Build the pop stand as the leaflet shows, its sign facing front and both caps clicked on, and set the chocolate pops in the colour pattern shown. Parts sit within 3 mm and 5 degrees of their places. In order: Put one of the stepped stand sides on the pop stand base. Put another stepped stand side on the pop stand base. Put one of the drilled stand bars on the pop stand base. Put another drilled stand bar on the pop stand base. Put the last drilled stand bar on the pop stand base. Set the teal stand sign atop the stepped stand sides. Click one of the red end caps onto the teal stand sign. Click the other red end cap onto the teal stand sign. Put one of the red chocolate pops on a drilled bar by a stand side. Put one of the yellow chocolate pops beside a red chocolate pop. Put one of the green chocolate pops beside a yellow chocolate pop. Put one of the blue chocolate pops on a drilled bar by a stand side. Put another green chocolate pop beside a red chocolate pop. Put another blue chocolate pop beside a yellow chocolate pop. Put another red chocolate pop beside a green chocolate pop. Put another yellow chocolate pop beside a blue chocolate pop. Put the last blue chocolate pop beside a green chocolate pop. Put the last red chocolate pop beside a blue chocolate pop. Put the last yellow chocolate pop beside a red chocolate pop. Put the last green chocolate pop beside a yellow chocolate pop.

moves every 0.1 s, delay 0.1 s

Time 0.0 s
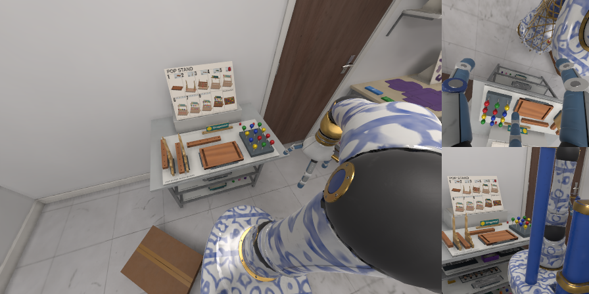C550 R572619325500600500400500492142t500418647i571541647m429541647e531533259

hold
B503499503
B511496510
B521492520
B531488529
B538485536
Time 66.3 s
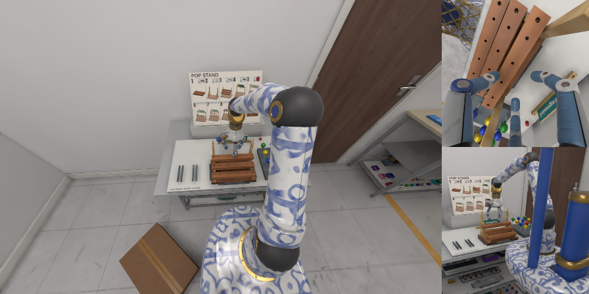C550 R511652374499600492493508599060t500462647i533519647m467519647e533548311

R508506547503500500500
R508509549504500500500e505528531
R507512550504500500500
R507513547504500500500
R507515543504500500500
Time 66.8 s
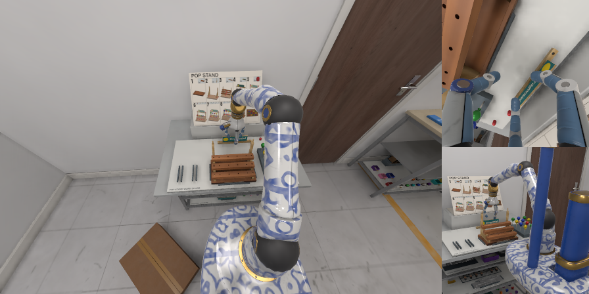C550 R515656398499600496492504600060t500462647i533519647m467519647e534561326

R506515536504499500500
R504514527
R502511515
R500510506
R500506501
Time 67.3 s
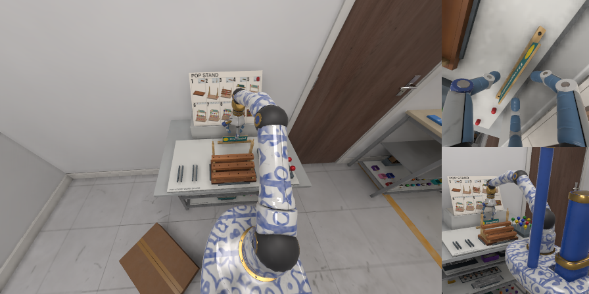C550 R517662412499600499492501600060t500462647i533519647m467519647e533575336

R500502500
hold
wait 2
R500504500501501499500t500506500i495497500m505497500
R500509500t500512500i490494500m510494500
R500517500t500512500i489494500m510494500
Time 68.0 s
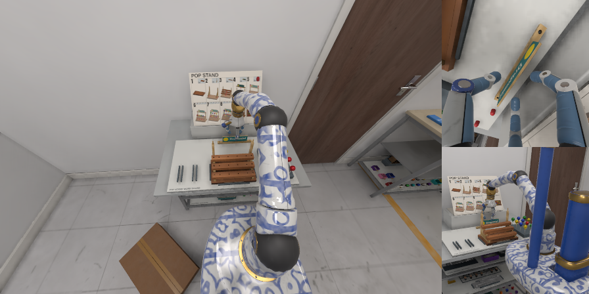C550 R517664412500600501492499600055t500465647i531518647m470518647e533576337

R500521500t500507498i492495497m509495497
R500519501t500502500i499499500m502499500
R500513500t500504499i496498499m504498499
R500506500t500511496i487492495m513493495
Rt500501500i499499500m501499500
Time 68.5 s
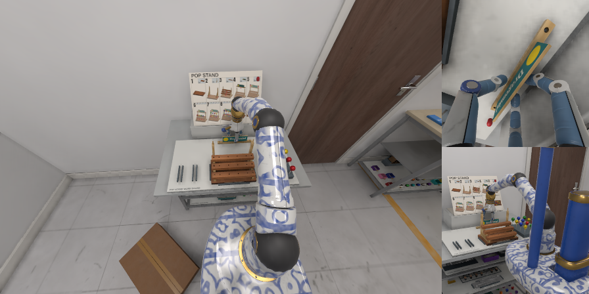C550 R517673412500600501492499600032t500477646i521512646m479512646e533579338

Rt500496502i503502502m497502502
Rm493504503
Rt500501501i500500501m500500501
Rt500505500i496498500m503498500
Rt500506500
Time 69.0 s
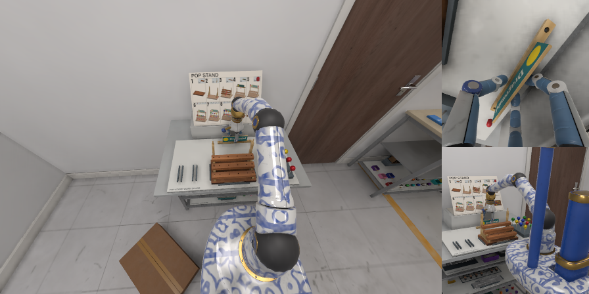C550 R517673413500600501492499600030t500477647i520512646m480512646e533580338

Rt500505500i496498500m504498500
Rt500505500i496498500m504498500
Rt500505500i496498500m504498500
Rt500505500i496497500m504498500
Rt500505500i496497500m504498500
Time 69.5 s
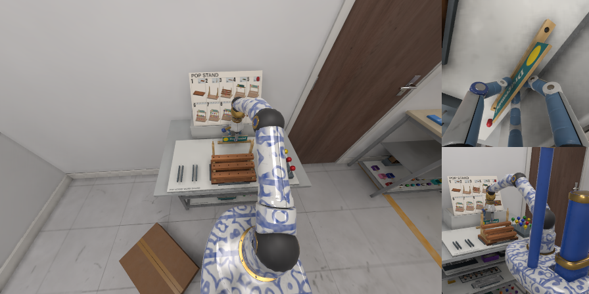C550 R517673413500600501492499600016t500486647i514508646m486508646e533580338

Rt500505500i496497500m504497500
Rt500501500i496497500m504497500
Ri495497500m500499500
Ri495497500m499500500
Ri494496499
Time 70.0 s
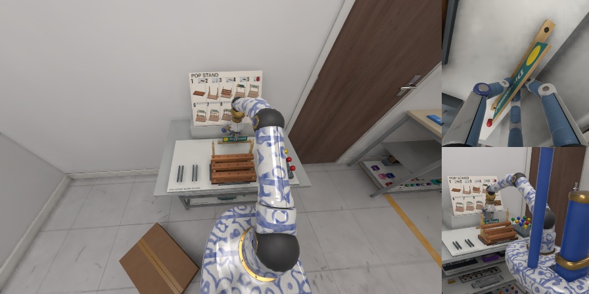C550 R517673413500600501492499600008t500487648i509506648m489507647e533579338

Rt500506497i493495496m506496497
Rt500516492i483489487m518489489
Rt500524485i474483477m527484479
Rt500526483i474482475m526484478
R500498500t500526483i474482476m526484477
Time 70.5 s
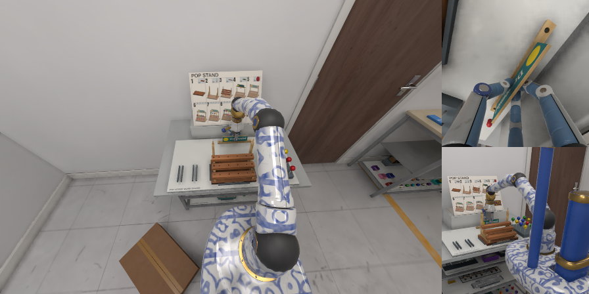C550 R517673412500600501492499600000t500490646i504505646m494505645e533580339

R500497500m526484478
R500493500t500525484i474482476
R500489499
R500481497
R499472494
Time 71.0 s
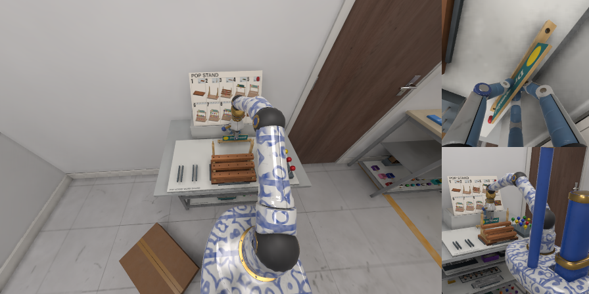C550 R517670412500600501492499600000t500490646i504505645m494505644e533578338

R497463487
R496458479
R495457473499500500500
R494458470498500500500
R494459467
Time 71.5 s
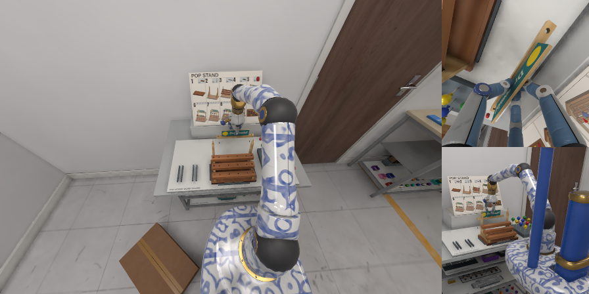C550 R515650403500600501492499600000t500490646i504505645m494505644e533564329

R494460465498501500500
R494462464
R493463463498500500500
R493466464498500500500
R494469465497500500500
